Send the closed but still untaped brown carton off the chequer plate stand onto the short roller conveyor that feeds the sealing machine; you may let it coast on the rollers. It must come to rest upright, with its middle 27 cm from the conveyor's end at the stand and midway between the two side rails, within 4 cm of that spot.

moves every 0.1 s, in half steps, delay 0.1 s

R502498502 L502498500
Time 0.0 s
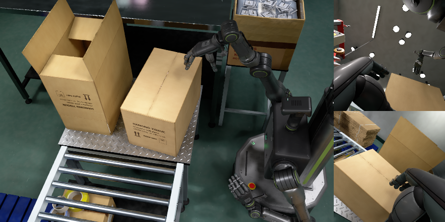C551 R528771533500600500402500518114t518487647i525624648m505625649r485625645l467623622e604782546 L578908455451465580519585549114t518513647i525376648m505376649r485375645l467377622e683974406

R496496503500498502500
R485494508499496506500e487506508
R472490515499494510500e469514520
R468486518498492514500e454524529
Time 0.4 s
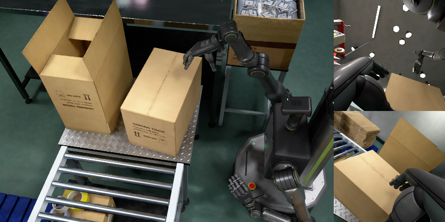C551 R526770534498600500401498516114t518487647i525624648m505625649r485625645l467623622e602783547 L578908455451465580519585549114t518513647i525376648m505376649r485375645l467377622e683974406

R461486523498492516500e446528534
R459488525498492516500e460522531
R460486529498492518500e468518530
R451486542497490522500e450530546
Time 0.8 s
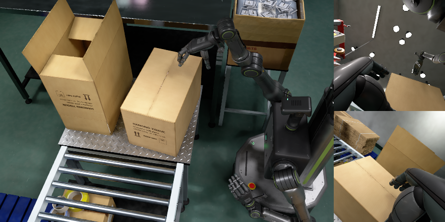C551 R518768537489599499401489512114t518487647i525624648m505625649r485625645l467623622e594787553 L578908455451465580519585549114t518513647i525376648m505376649r485375645l467377622e683974406

R438490563495490524500e434544564
R431498586491494523500
R435506605489498521500
R444516616488504517500
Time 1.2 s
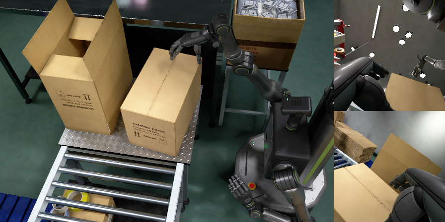C551 R507767549476597495403477508114t518487647i525624648m505625649r485625645l467623622e583795564 L578908455451465580519585549114t518513647i525376648m505376649r485375645l467377622e683974406

R453526621487508510500
R463534624487512505500
R471540625488514501500
R475546624490516497500
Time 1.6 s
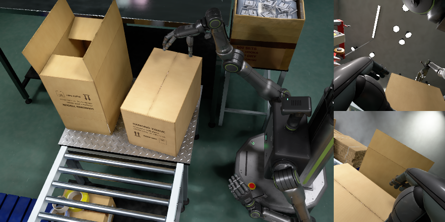C551 R499772569471595489405473515114t518487647i525624648m505625649r485625645l467623622e575804579 L578908455451465580519585549114t518513647i525376648m505376649r485375645l467377622e683974406

R477550624491518493500
R479554620491518489500
R482558619492518487500
R482566615492516487500
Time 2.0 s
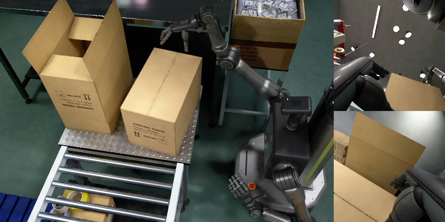C551 R495781589475596487406479526114t518487647i525624648m505625649r485625645l467623622e573809591 L578908455451465580519585549114t518513647i525376648m505376649r485375645l467377622e683974406

R480572612492516485500
R475580604492514483500
R472586595492510483500
R466596579492506483500
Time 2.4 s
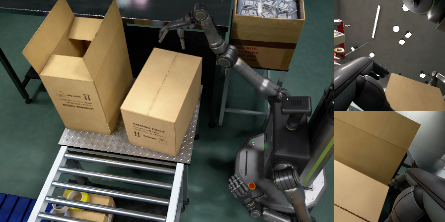C551 R492794606483597484407490535114t518487647i525624648m505625649r485625645l467623622e572814599 L578908455451465580519585549114t518513647i525376648m505376649r485375645l467377622e683974406

R460606566490502485500
R455606543490498487500
R455598525489496491500
R463576510491494495500
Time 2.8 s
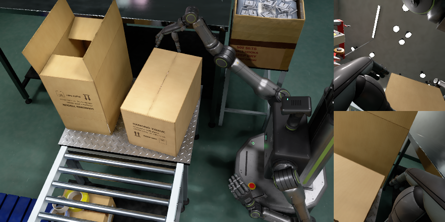C551 R485812615491597478406500535114t518487647i525624648m505625649r485625645l467623622e568822605 L578908455451465580519585549114t518513647i525376648m505376649r485375645l467377622e683974406

R472554501492496497500
R484530496
hold
hold
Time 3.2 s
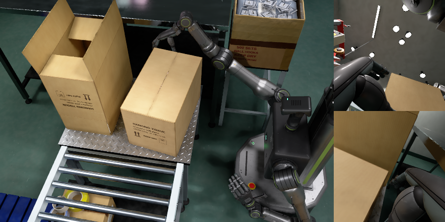C551 R481819615493596474406502533114t518487647i525624648m505625649r485625645l467623622e566827606 L578908455451465580519585549114t518513647i525376648m505376649r485375645l467377622e683974406

hold
R502498498
hold
L498498502
R503496494 L492498503496500503500
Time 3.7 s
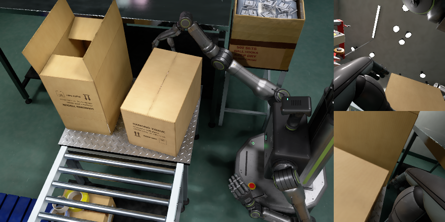C551 R481819614493596474406502533114t518487647i525624648m505625649r485625645l467623622e566827606 L578908455451465580519585549114t518513647i525376648m505376649r485375645l467377622e683974406

R502494486498502500500 L481498506491500505500
R497490473496506502500 L466496512483500510500
R486488462489508505500 L452494516474500515500
R465492453481508510500 L435488522465502520500
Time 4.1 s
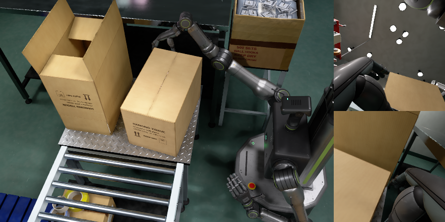C551 R480818611492596472406502535114t518487647i525624648m505625649r485625645l467623622e565827605 L573907457452469582515589542114t518513647i525376648m505376649r485375645l467377622e675976400

R442498447472506515500 L426484525461502521500
R509498505504498498500 L500500498500500500500
Rt513506504 L500498500
R532498520t518509505
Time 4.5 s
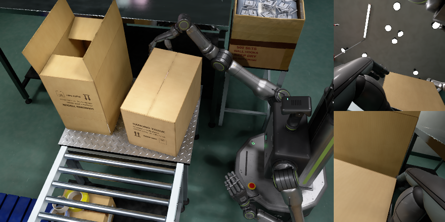C551 R478818609491595469406502535114t514485646i525624648m505625649r485625645l467623622e566827604 L572907457453471583514591540114t518513647i525376648m505376649r485375645l467377622e672976397

Rt510505502
Rt507503501
R502496500
R498496498498502502500t505502501 L498498504502498502500
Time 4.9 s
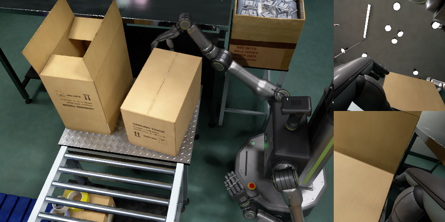C551 R479818610492595471406502535114t520488647i525624648m505625649r485625645l467623622e565827604 L572907457453471583514591540114t518513647i525376648m505376649r485375645l467377622e672976397

R493498493496504503500 L493494509501496506500
R481498488491504505500t504502501 L483488522501494512500
R470500480487504508500 L476480535498494518500
R452502464478506511500 L463470552493494525500
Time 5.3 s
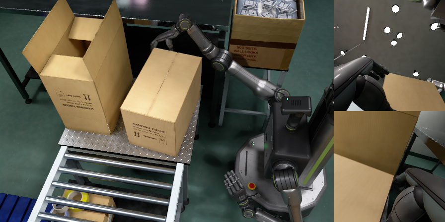C551 R477818609489594468407502535114t514484645i525624648m505625649r485625645l467623622e566827604 L570906460452468582508591540114t518513647i525376648m505376649r485375645l467377622e667980404

R436504446474508517500t511506503 L456462563486496529500
R425506424470510518500t517510505 L449456572478498534500
R417508401469512520500t523515507 L447452574472500535500
R417512385471516521500t526517508 L447446570468502534500
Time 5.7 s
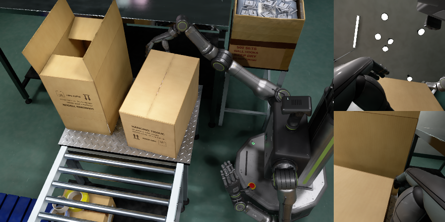C551 R468818600481587453407500536114t505480642i525624648m505625649r485625645l467623622e564827602 L562899472457468584490595531114t518513647i525376648m505375649r485375645l467377622e645986411

R424512378474516519500t528517507 L446442564466502534500
R437512375480516518500t525516506 L447434558464502532500
R449510375484514516500t521513503 L445428554464500532500
R459508372488514515500t516508501 L446418546462500532500
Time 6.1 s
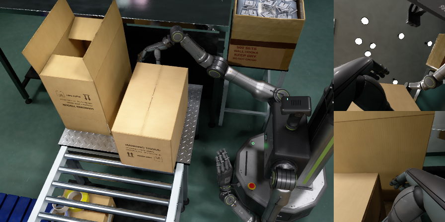C551 R456819581472578444409497542113t525494649i525624648m505625649r485625645l467623622e557838595 L553890483463478590473595512114t518513647i525376648m505375649r485375645l467377622e614983405

R467504373490512513500t510503500 L447412538462498532500
R475502370495510509500t509499499 L449406524462496530500
R480504369497508508500t506497499 L450408512460492527500
R482506365499506506500t505495499 L454414500461490523500
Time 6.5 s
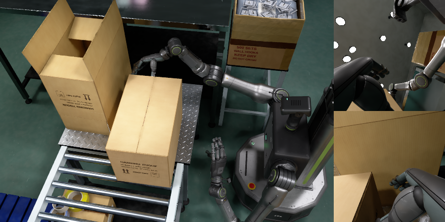C551 R451820561465574443411493546111t530496649i525624648m505625649r485625645l467623622e553844586 L544876488465493593457590491114t518513647i525376648m505375649r485375645l467377622e582965392

R486506365501504506500t502494499 L457424491459488521500
R488506366503502506500t498492498 L458434481459486519500
R488506368503502506500t499491498 L461444475459484519500
R488504370503500508500t498491497 L461450469460482517500
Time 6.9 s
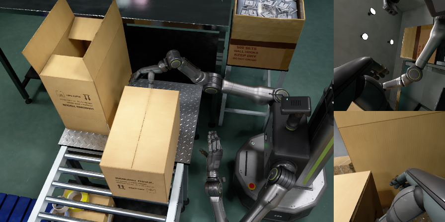C551 R448821540462573444412490547114t526492649i525624648m505625649r485625645l467623622e551846572 L537865486458510590449579467114t518513647i525376648m505375649r485375645l467377622e567938374

R485504373501500508500t496492497 L464456465460480515500
R484504381501498508500t495493498 L465460459460478515500
R483504393499498508500t496496498 L465462455460476515500
R483504409499496508500t498497499 L466462452460476515500
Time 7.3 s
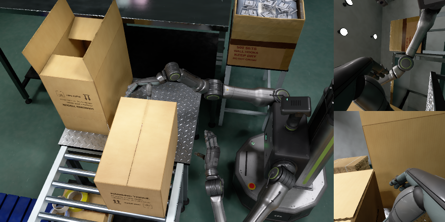C551 R445822521460572444412487545114t518485646i525624648m505625649r485625645l467623622e552844560 L530860479446526580448564444114t518513647i525376648m505375649r485375645l467377622e565913361

R481506423499496508500 L466464450460476515500
R483504440499498508500t502500500 L466464446462476516500
R486502452497498508500t502502501 L469466444462476516500
R490500467t503503501 L469466442462476516500
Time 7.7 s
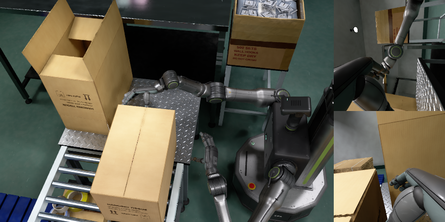C551 R442822509459570442411484543114t516482645i525624648m505625649r485625645l467623622e554841552 L523855469434537565452545425114t518513647i525376648m505375649r485375645l467377622e569893353

R492500479497500506500t503504502 L469466440460476515500
Rt503503501 L469468438460476515500
Rt502503501 L468468436460476515500
L468468436460478515500
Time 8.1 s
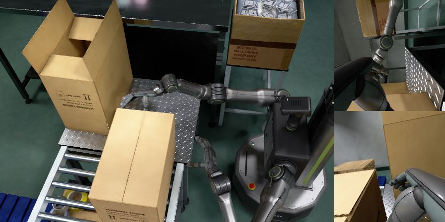C551 R441823506458569441411482543114t518486647i525624648m505625649r485625645l467623622e554840551 L518850458423544546460522411114t518513647i525376648m505375649r485375645l467377622e572880350

Rt501502501 L468470436460480515500
L468470436460480515500
L469472440462482516500
L472472448466484514500
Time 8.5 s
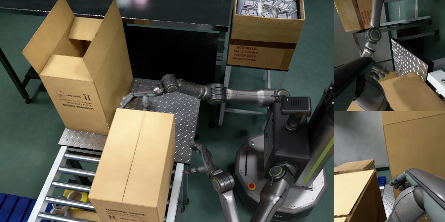C551 R441823506457569441412482543114t518488647i525624648m505625649r485625645l467623622e554841551 L512845446415545527469498405114t518513647i525376648m505375649r485375645l467377622e570873352

L477476459470486513500
L486482470479490510500
L492486481485494506500
hold
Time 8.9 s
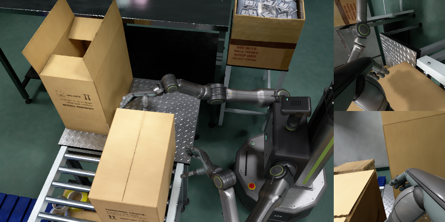C551 R441823506457569441412482543114t519488647i525624648m505625649r485625645l467623622e554841551 L508842439411543515476483404114t518513647i525376648m505375649r485375645l467377622e567871354

Rt500499500
hold
hold
Rt499500500
hold
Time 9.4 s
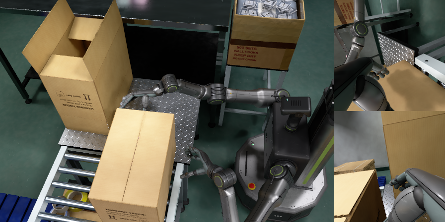C551 R441823506457569441412482543114t518487647i525624648m505625649r485625645l467623622e554841551 L508842439411543514476482405114t518513647i525376648m505375649r485375645l467377622e566871355

hold
hold
R506498503 L502496502
R508496503
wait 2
R504498502
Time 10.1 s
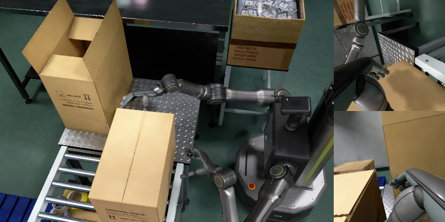C551 R441822507457569441412482543114t518487647i525624648m505625649r485625645l467623622e554841551 L508842439411543514476482405114t518513647i525376648m505375649r485375645l467377622e566871355

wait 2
R505498511 L498498502
R507496523 L490498503
R511492546 L475498503500500502500
R514486564 L461498503502500504500
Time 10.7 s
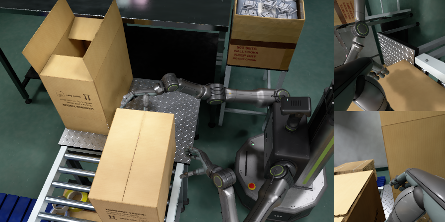C551 R442822510457569441412482543114t518487647i525624648m505625649r485625645l467623622e553843553 L506842439411543514476482405114t518513647i525376648m505375649r485375645l467377622e564872356

R518474583 L447500506
R519462593 L439500505503500506500
R519454591 L433498504504502502500
R516454581 L430494500502502496500
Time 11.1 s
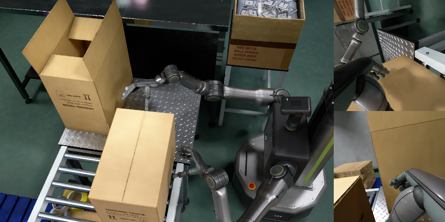C551 R444817524457569441412482544114t518487647i525624648m505625649r485625645l467623622e552844563 L496842439410540515476483404114t518513647i525376648m505375649r485375645l467377622e558877362

R515462558 L420490492502504484500
R511472540 L411488483501504476500
R505484523 L396490473500504470500
L389492466500504470500t496499500
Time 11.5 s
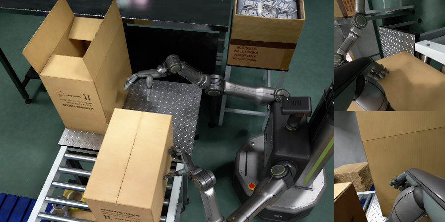C551 R446812531457569441412482543114t518487647i525624648m505625649r485625645l467623622e553840567 L484840437415550517473486405114t520513647i525376648m505375649r488373644l467377622e547877373

R502498504 L388492462497502475500r497502501
L390492456496498481500t496498500r496502501
L395492455497496488500r496503501
R502500502 L399492453t496499500r495504501
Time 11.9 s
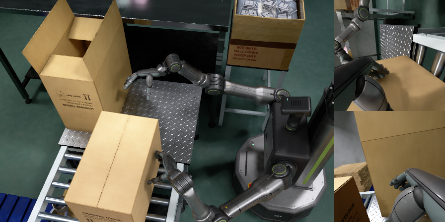C551 R446812532457569441412482543114t518487647i525624648m505625649r485625645l467623622e553839567 L466840430422560517470488405114t519512647i525376648m505375649r487371644l467377622e538871386

L406492458500494498500r495506502
L416494464502494500500t495500500
L429494471504496502500r496506502
L442494479505496505500r496505501
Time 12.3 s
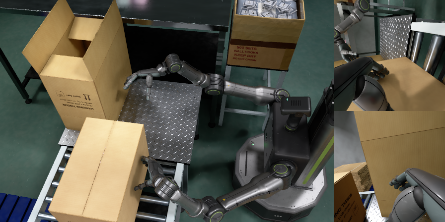C551 R446812532457569441412482543114t518487647i525624648m505625649r485625645l467623622e553839567 L453839423423561516472490405114t521514647i525376648m505375649r485375645l467377622e535863393

L457494487505498505500t493498500
L471494492t491497500
L484496498t490495501r499501500
L492496501
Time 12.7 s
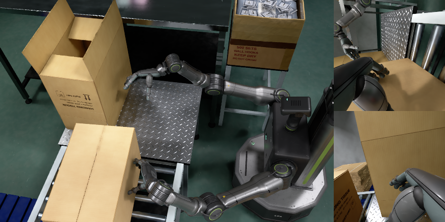C551 R446812532457569441412482543114t518487647i525624648m505625649r485625645l467623622e553840568 L447839420422560516474492404114t522517646i525376648m505375649r483378645l467377622e535860395

Lt489492501r500499500
Lt487492501r500499500
Lt487492501r500499500
Lt486492501
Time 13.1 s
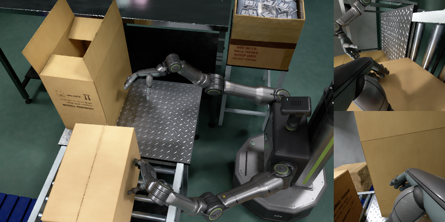C551 R446812532457569441412482543114t518487647i525624648m505625649r485625645l467623622e553840568 L447838420421560516475492404114t522515646i525376648m505375649r484376645l467377622e535860395

Lt485492501r501500500
Lt484492501
R500500500 Lt484492500r501500500
L496498503t483492500
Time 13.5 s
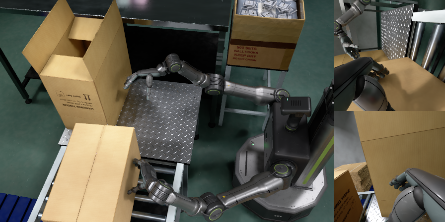C551 R446812532457569441412482543114t518487647i525624648m505625649r485625645l467623622e553839568 L447839420421560515475492403114t521513647i525376648m505375649r485375645l467377622e535861394

hold
Lt484493499
Lt487495499
hold
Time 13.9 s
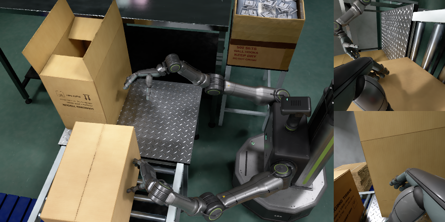C551 R446812532457569441412482543114t518487647i525624648m505625649r485625645l467623622e553839567 L447839421421560516475492404114t517508648i525376648m505375649r485375645l467377622e535861395

Lt486497498
Lt486499498
Lt486498498
L504494502t487498498
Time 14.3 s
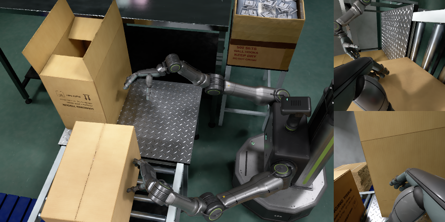C551 R445812532457569441412482543114t518487647i525624648m505625649r485625645l467623622e553839567 L447839421422560516475492404114t516508648i525376648m505375649r485375645l467377622e535861395

L514494500t489499498
L534488498t493499499
R504498502 L559484493t497499500
L582474490t505503501
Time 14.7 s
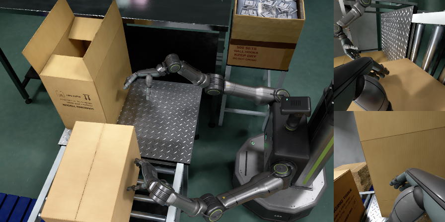C551 R445812532457569441412482543114t518487647i525624648m505625649r485625645l467623622e553839567 L451838421421559517473492404113t508507646i525376648m505375649r485375645l467377622e536862392

L594464487t507505500
R504498502 L596456487t506505500
L592452489t506504500
L580456492
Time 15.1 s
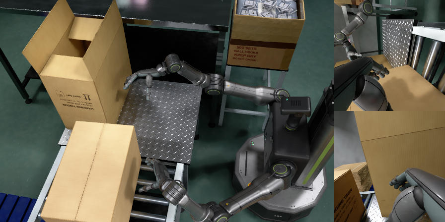C551 R445812532457569441412482543114t518487647i525624648m505625649r485625645l467623622e553839567 L466832418421559517473491404114t516512647i525376648m505375649r485375645l467377622e541863383

R502498502 L561462493
L539474497
L520484498
R504498500
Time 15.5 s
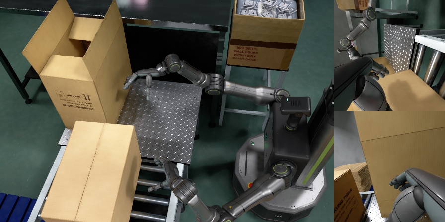C551 R445812532457569441412482543114t518487647i525624648m505625649r485625645l467623622e553839567 L473827418421559517473491404114t518513647i525376648m505375649r485375645l467377622e544861379

L504496500
hold
hold
hold
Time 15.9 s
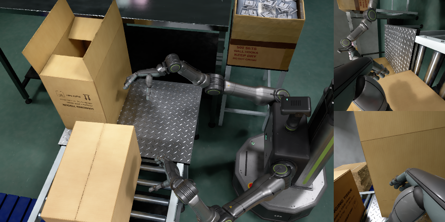C551 R445812532457569441412482543114t518487647i525624648m505625649r485625645l467623622e553839567 L474827417421559517473492404114t518513647i525376648m505375649r485375645l467377622e544861379

hold
hold
hold
hold
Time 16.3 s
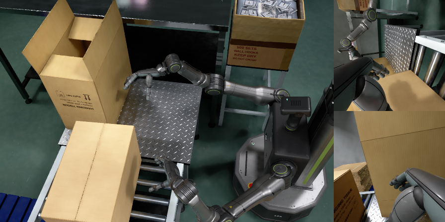C551 R445812532457569441412482543114t518487647i525624648m505625649r485625645l467623622e553839567 L474827417421559517473492404114t518513647i525376648m505375649r485375645l467377622e544861379

hold
hold
hold
hold
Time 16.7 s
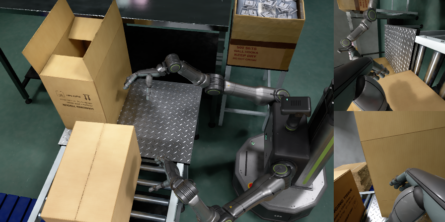C551 R445812532457569441412482543114t518487647i525624648m505625649r485625645l467623622e553839567 L474827417421559517473492404114t518513647i525376648m505375649r485375645l467377622e544861379

hold
hold
hold
hold
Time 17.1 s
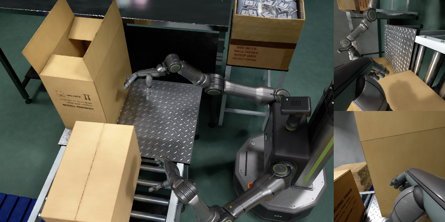C551 R445812532457569441412482543114t518487647i525624648m505625649r485625645l467623622e553839567 L474827417421559517473492404114t518513647i525376648m505375649r485375645l467377622e544861379

hold
hold
hold
hold
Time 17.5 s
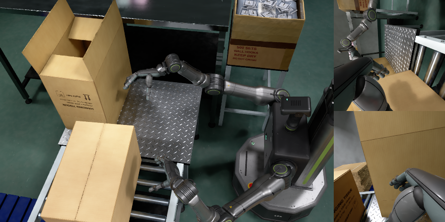C551 R445812532457569441412482543114t518487647i525624648m505625649r485625645l467623622e553839567 L474827417421559517473492404114t518513647i525376648m505375649r485375645l467377622e544861379

hold
hold
hold
hold
